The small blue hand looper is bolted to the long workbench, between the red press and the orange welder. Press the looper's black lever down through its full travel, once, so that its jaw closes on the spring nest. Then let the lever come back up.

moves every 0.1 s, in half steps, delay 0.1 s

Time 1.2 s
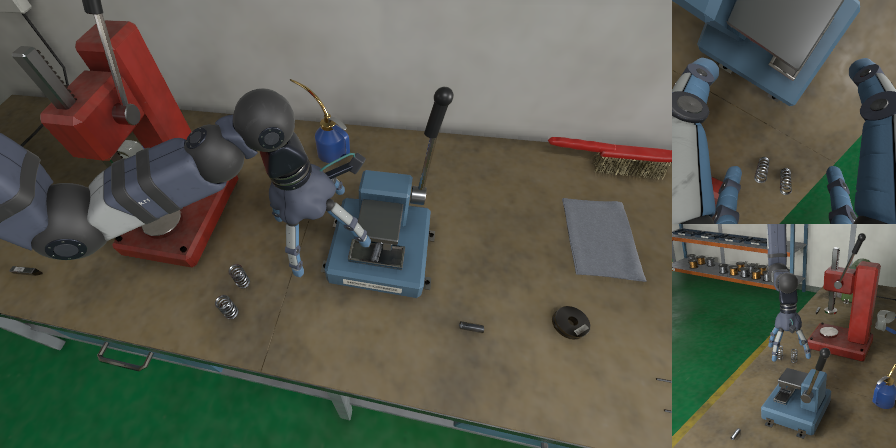C555 R483630338515599505459511410150t500414647i586500647m500586647r414500647e413583312

hold
R504494502t500504500i496500500m500496500r504500500
R509486505500498497500t500507500i493500500m500493500r507500500
R517476512502498496500t500510500i490500500m500490500r510500500
R521468517502498496500t500510500i490500500m500490500r510500500
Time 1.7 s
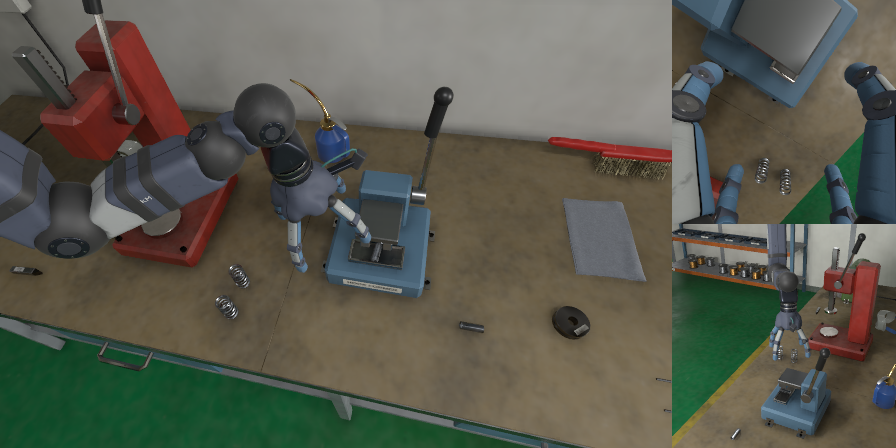C555 R485628339516599506460512409145t500420647i580500647m500580647r420500647e413583312

R529456521501496494500t500509500i490500500m500490500r510500500
R537446525502496493500t500506500i490500500m500490500r510500500
R539442528502496493500t500505500i489500500m500489500r511500500
R539440528502494493500t500505500i489500500m500489500r511500500
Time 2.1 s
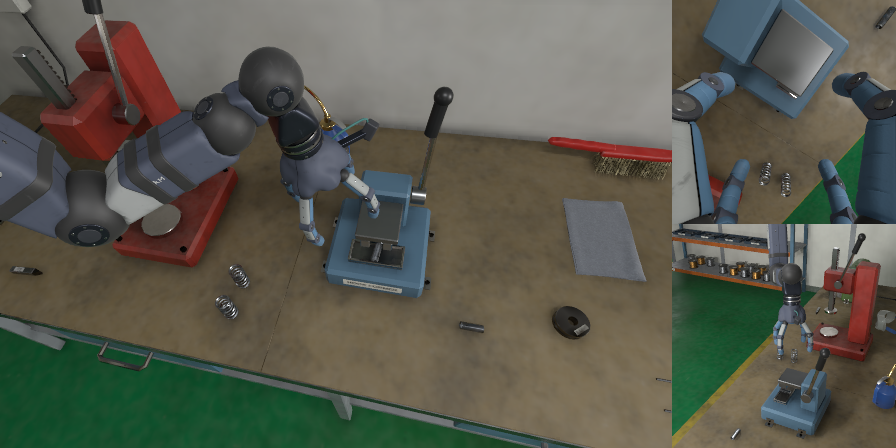C555 R491618344520598508462515409121t500430647i568500647m500568647r432500647e419581315

R539440528502494493500t500507500i489500500m500489500r511500500
R539440528502496493500t500508500i489500500m500489500r511500500
R540442530502496493500t500508500i489500500m500489500r511500500
R542442528502494493500t500508500i489500500m500489500r511500500
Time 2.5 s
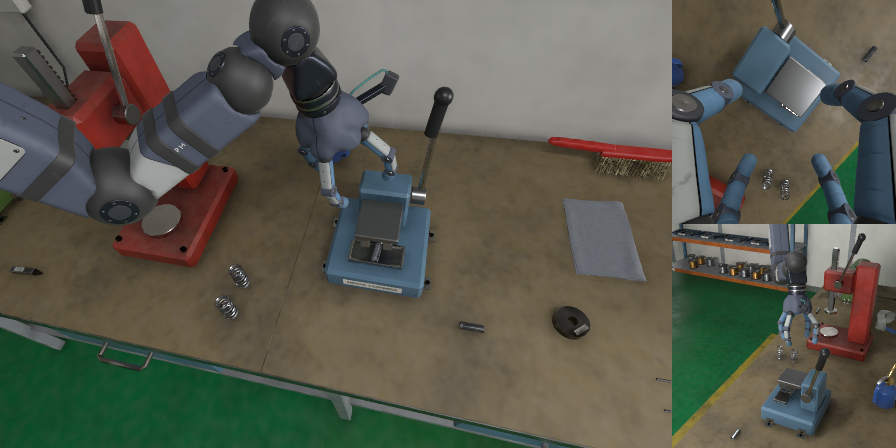C555 R500605350525596510467518408100t500439647i554500647m500555647r446500647e429577320

R542442528502494493500t500508500i488500500m500488500r512500500
R542444528502496493500t500508500i495500500m500495500r505500500
R544446531504496495500t500509500i495500500m500495500r505500500
R546446533502494496500t500510500
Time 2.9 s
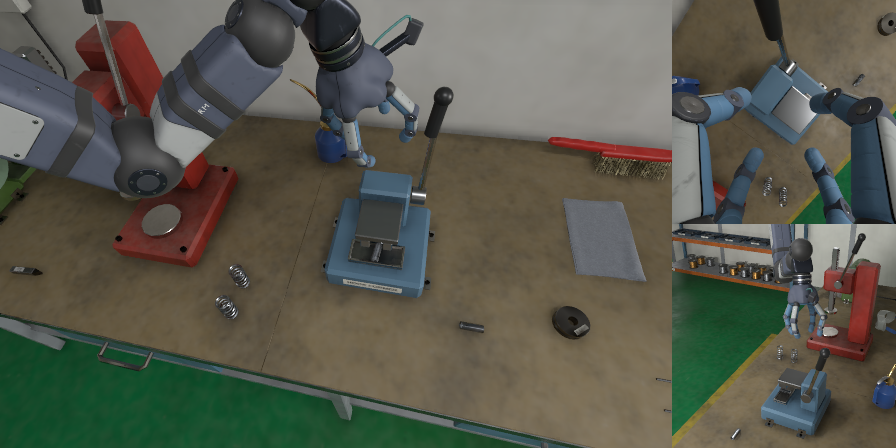C555 R509593357529595513471522407079t500449647i544500647m500544647r456500647e439571325

R547448535500494497500t500501499i496500499m500496499r504500499
R550452535499496498500t500509498i484500496m500484496r516500496
R554460537500496500500t500503500i499500500m500499500r501500500
R556470540500496500500t500504499i496500499m500496499r504500499
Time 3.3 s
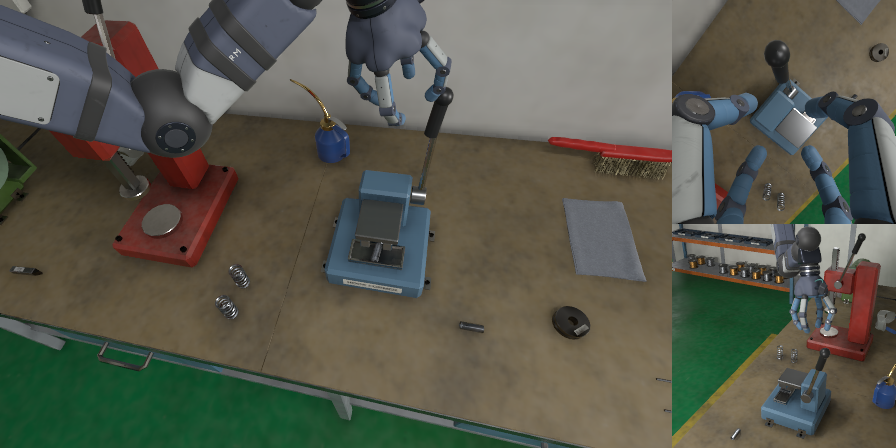C555 R520582364530594514475522406062t500457646i535500645m500535645r465500645e449561331

R552484538500496500500t500500501i507500502m500507502r493500502
R546500533499496498500i505500501m500505501r495500501
R534512524499496498500
R522516516
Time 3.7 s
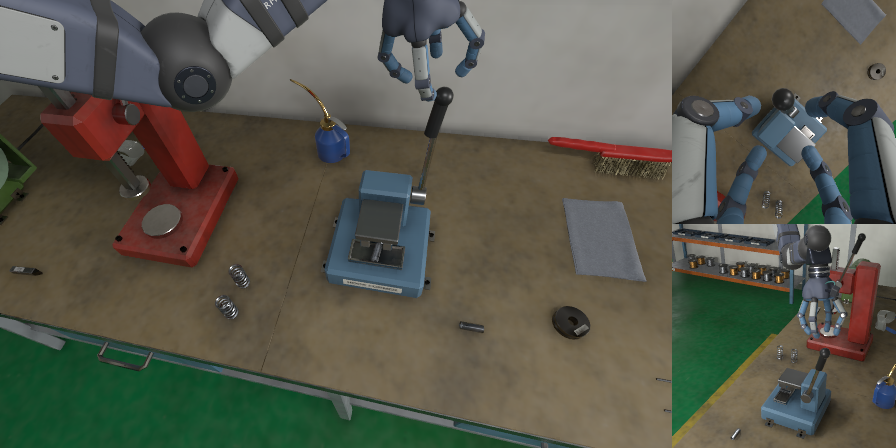C555 R531580372529595514478521405065t500459647i540500647m500540647r460500647e458550336

R512514509
hold
hold
hold
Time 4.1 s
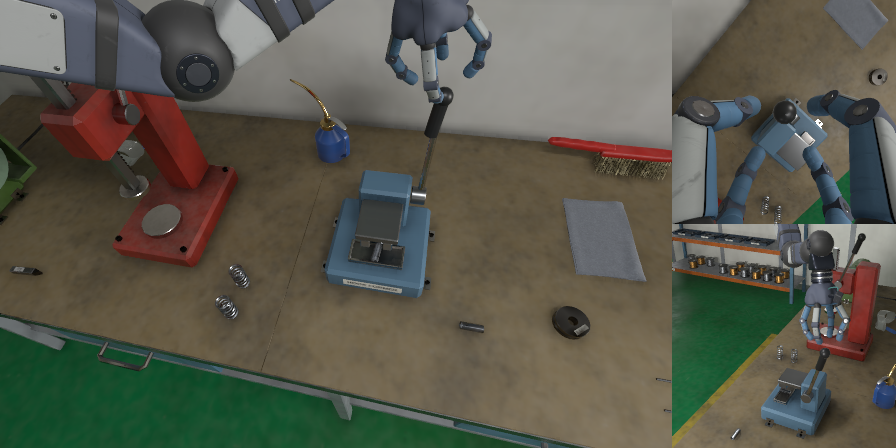C555 R533582374529595514479521405066t500459647i541500647m500541647r459500647e459548337

R504514499
R507526500500498500500
R507538500
R507546502500500500500
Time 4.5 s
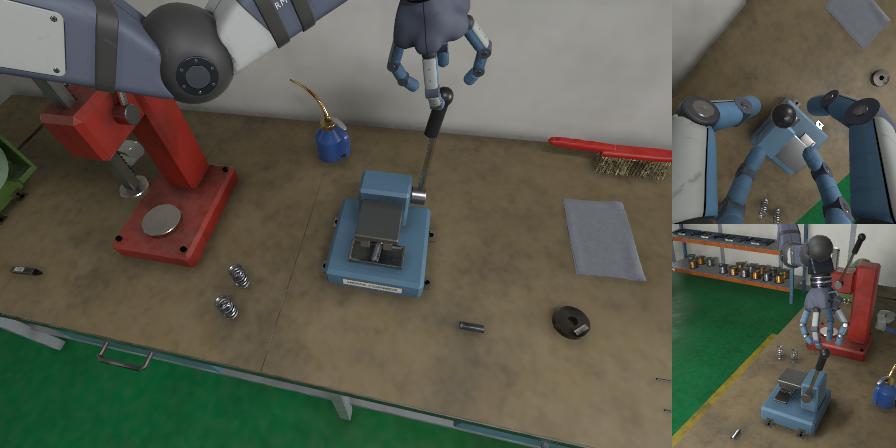C555 R534586374529595514479521404066t500459647i541500647m500541647r459500647e459548337

R506548498
R504544492
R499536486
R497528482
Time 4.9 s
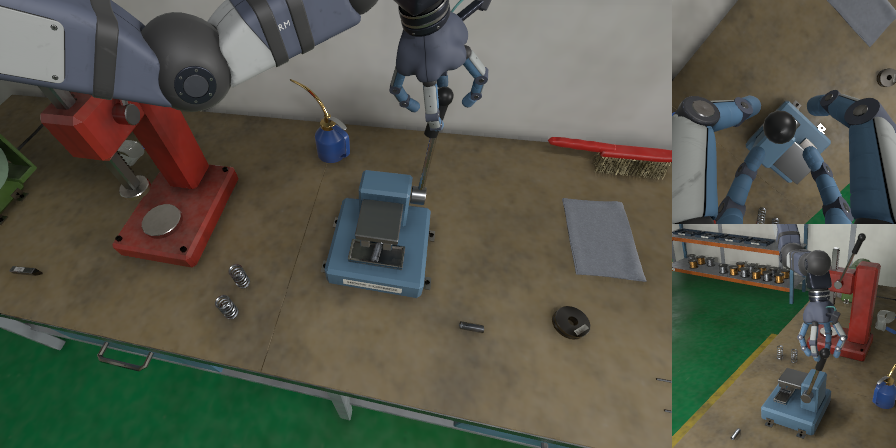C555 R535596373529595514479521404066t500459647i541500647m500541647r459500647e458550336

R496514475499500498500
R494504469
R491494456499502498500
R487492444498502497500t500503499
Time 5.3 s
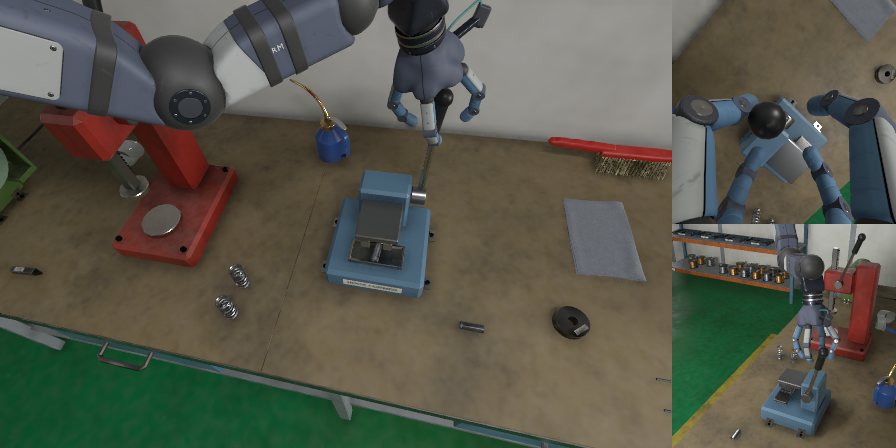C555 R534598367530594514480520404069t500456647i541500647m500541647r459500647e456554333

R482492428496502495500t500504499
R479496417t500505499
R478504409495502496500t500506499
R478512406494502495500
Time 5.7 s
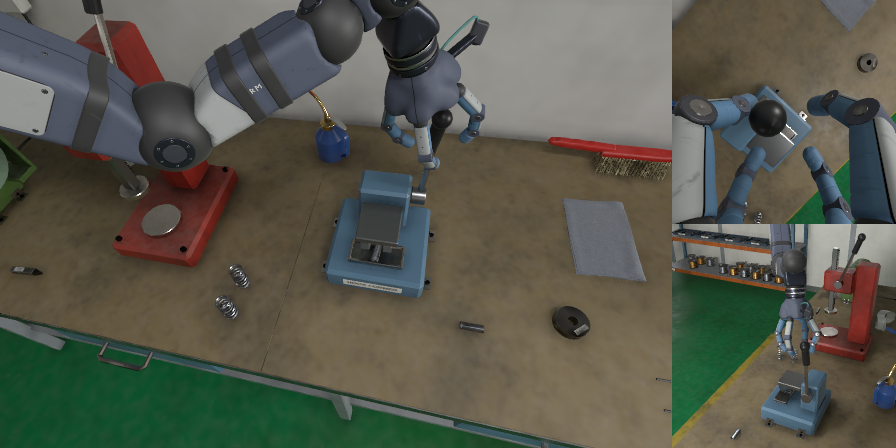C555 R530596352533594512479520404069t500456647i541500647m500541647r459500647e451562326

R478522406495502496500t500507499
R477532411495500496500
R478542416494502495500t500508499
R479548420494502495500
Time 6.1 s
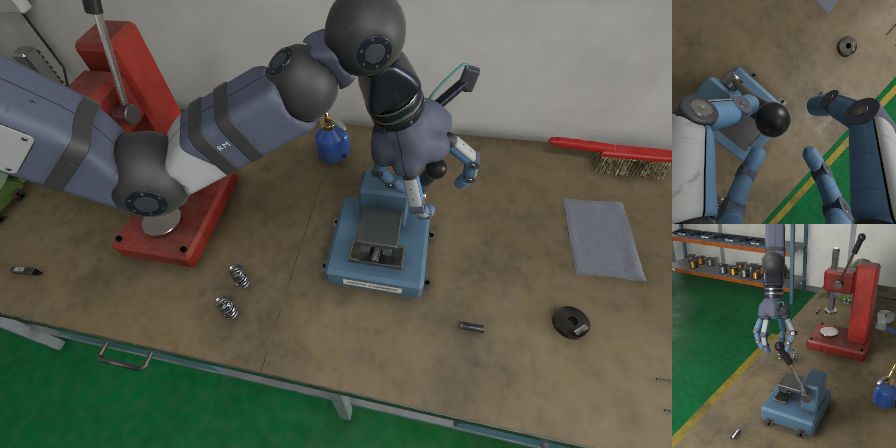C555 R526601333537592508479517404068t500457647i541500647m500541647r459500647e444570317

R482552431493500498500
R483554442493500498500t500508498
R486548453
R486542463496502498500
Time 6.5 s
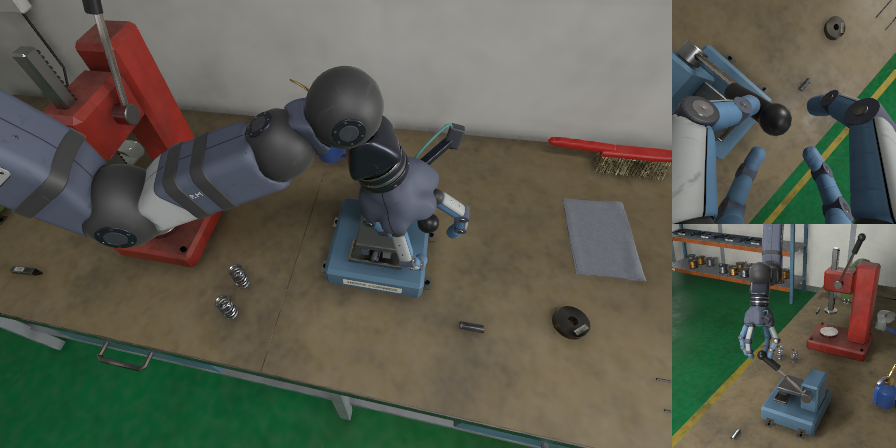C555 R523611320540591505479514403067t500458647i541500647m500541647r459500647e435575311

R492534473
R494526479
R496514488
hold
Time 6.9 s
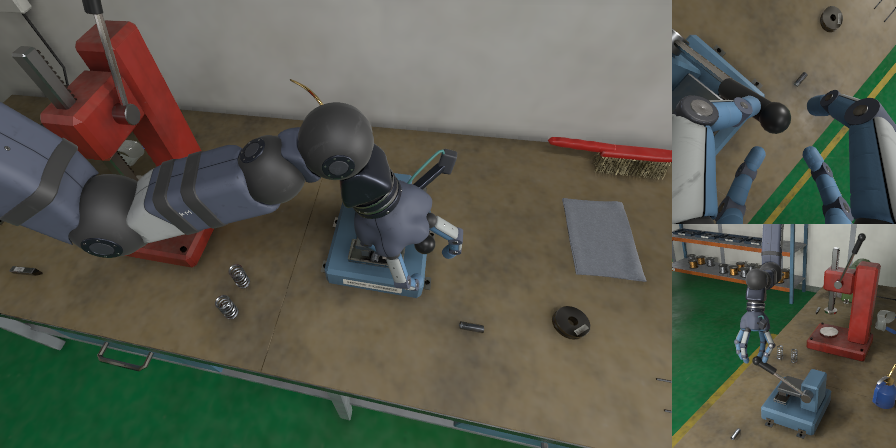C555 R522616316542591504479514403066t500459646i541500647m500541647r459500647e431577309

Rt500507499
hold
R497508490
R499496498
R503478510498498504500
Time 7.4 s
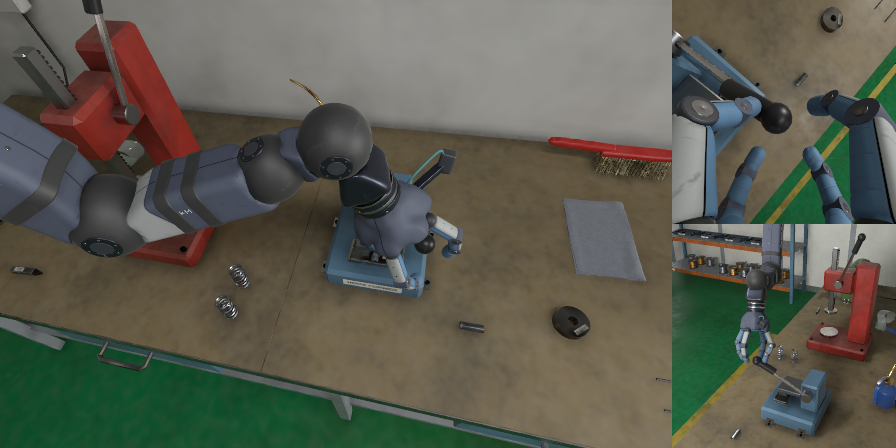C555 R522616317542591504479514403065t500460646i541500647m500541647r459500647e431578309

R510456530501498504500t500505500
R515444549504500505500
R518444562505500506500
R519450571505500506500
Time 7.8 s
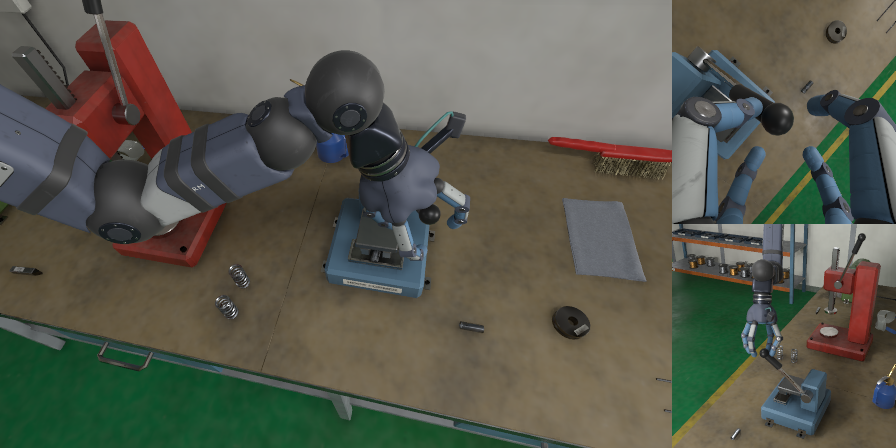C555 R524606325539592506479515403064t500461647i541500647m500541647r459500647e436575311

R521458577505500506500t500504500
R522466581505500506500t500503500
R523476586505500506500
R524486590503498508500t500502499
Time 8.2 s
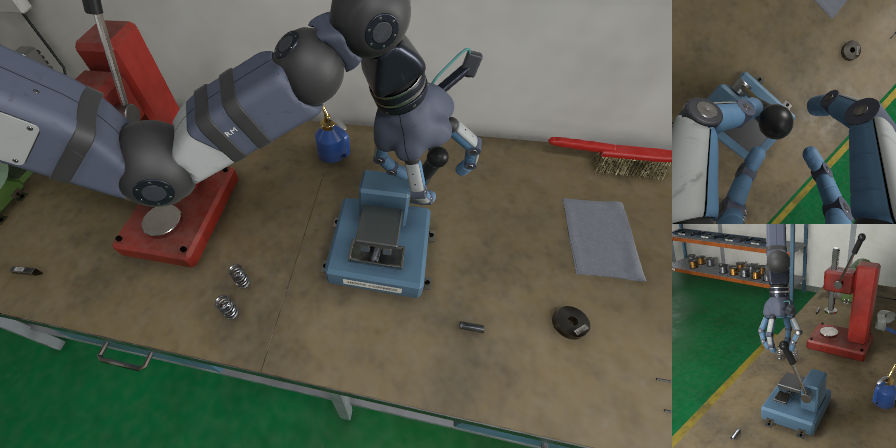C555 R528598342535593510479518404064t500461647i541500647m500541647r459500647e446568319

R522496591503498508500t500502499
R523502589504500505500t500502499
R518508572502500503500t500502499
R513508556502500503500
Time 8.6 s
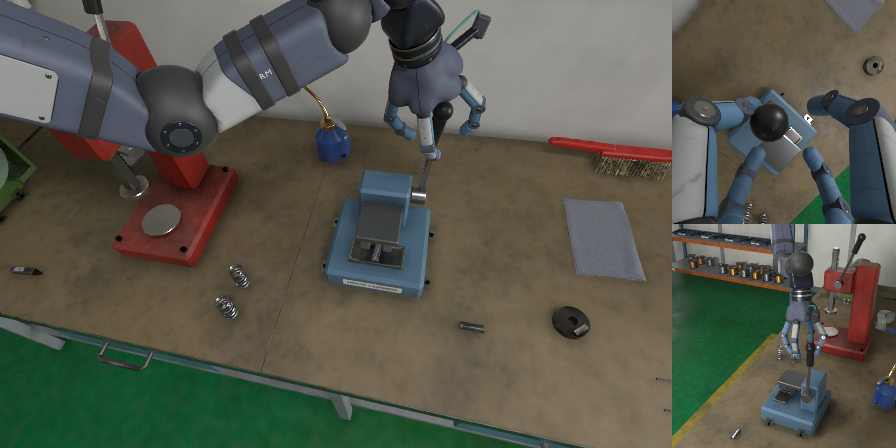C555 R532597361531594512479519404065t500460647i541500647m500541647r459500647e453559328

R510506543t500502499
R510502535503500500500t500501499i501500500m500501500r499500500
R508492530t500497499i505500500m500505500r495500500
R505480529t500492500i508500500m500508500r492500500
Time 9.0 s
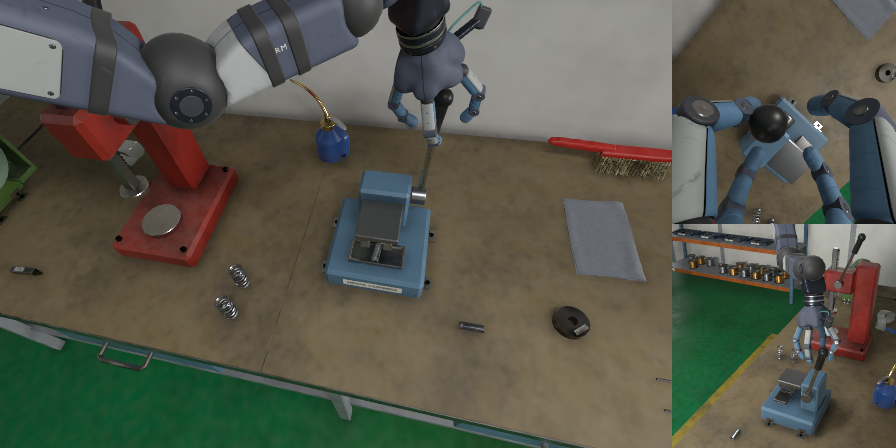C555 R534599370529595513479520404067t500459646i541500647m500541647r459500647e456553333

R503468523503500498500t500488500i511500500m500511500r489500500
R499462516
R494454505503500498500
R490446497504502495500
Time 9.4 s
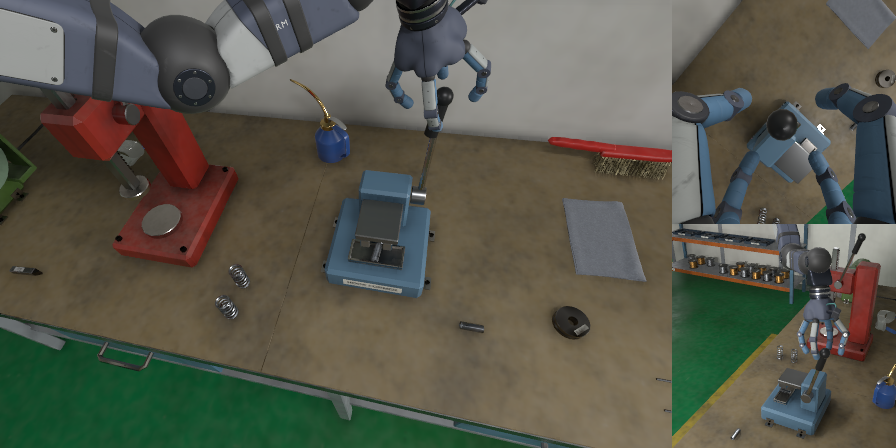C555 R535591374531594515479522405088t500448646i552500647m500552647r448500647e458550336

R479444483504502492500
R476440468503502490500
R472444454503502490500
R473448445501502492500
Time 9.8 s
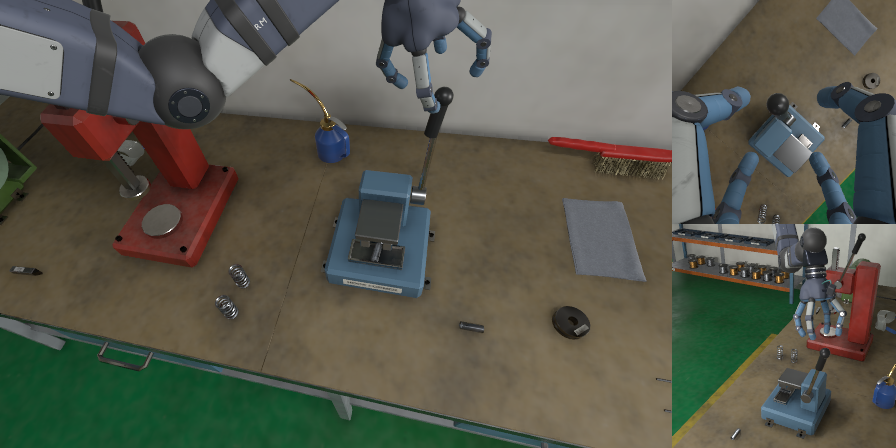C555 R530579369537591517480526406090t500447646i553500647m500553647r447500647e455554334

R478462449501502494500
R485474461501502494500
R491486479
R497496492
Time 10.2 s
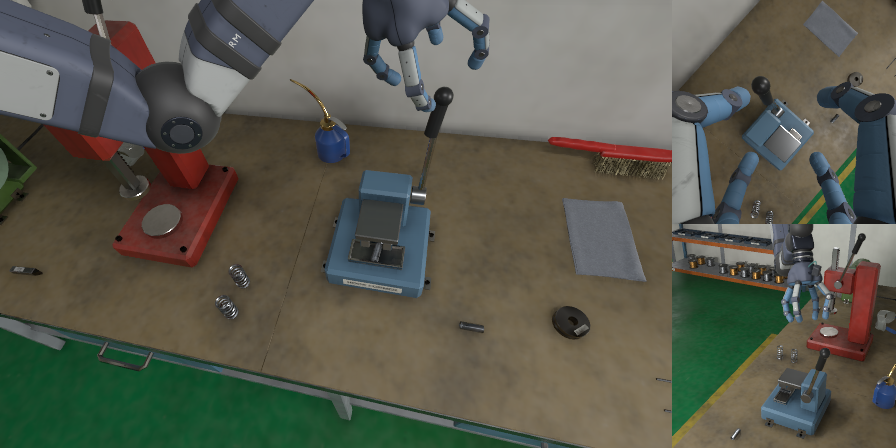C555 R526571359542589518480528406090t500447646i553500647m500553647r447500647e453559329

hold
hold
hold
hold
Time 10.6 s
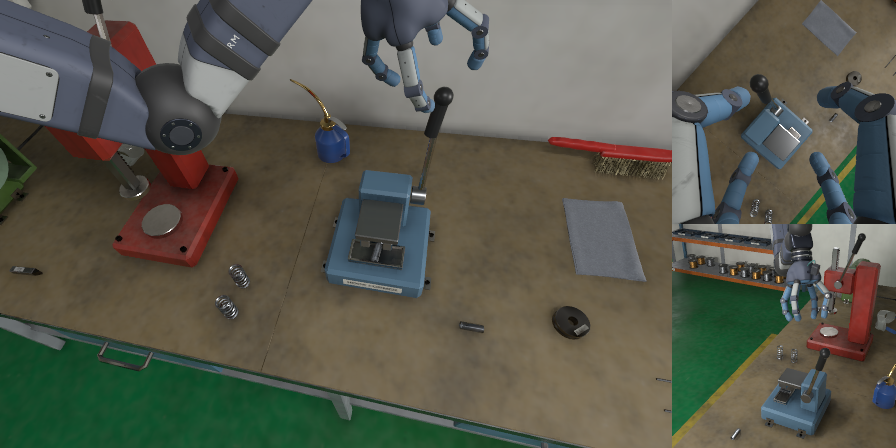C555 R526571359542589518480528406090t500447646i553500647m500553647r447500647e453559329

hold
hold
hold
hold
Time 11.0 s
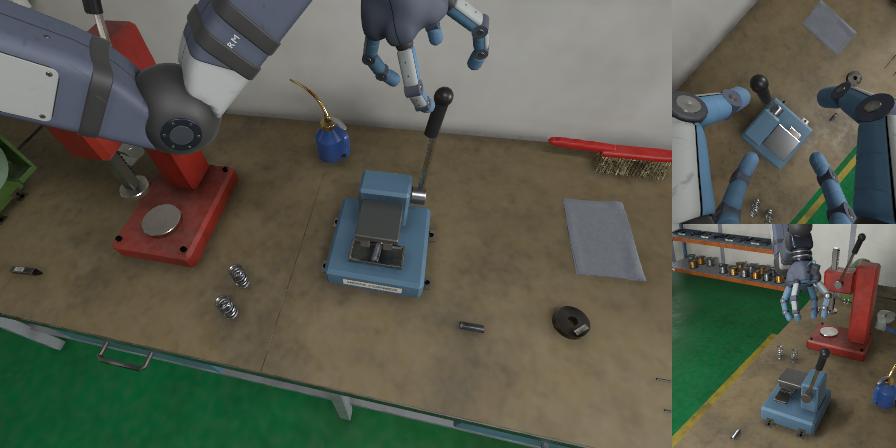C555 R526571359542589517480528406090t500447646i553500647m500553647r447500647e453559329

done
